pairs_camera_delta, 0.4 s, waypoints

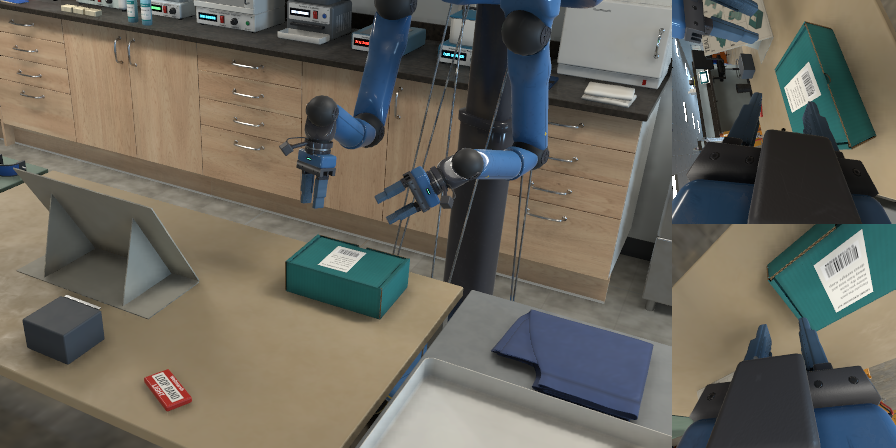R -59 -58 1932, -12 95 28, 63 28 -72, 38. L 122 -38 1893, -88 48 7, 45 76 47, 55. Base. Camera 1007, 3 -89 -45

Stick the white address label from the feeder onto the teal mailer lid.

R: position x=+0 y=+0 z=+0 | L: position x=+6 y=-9 z=-8 rotation rx=+0.1 ry=+0.2 rz=-0.3 grip=+5 | base forward=+0 left=+0 turn_left=+0.0
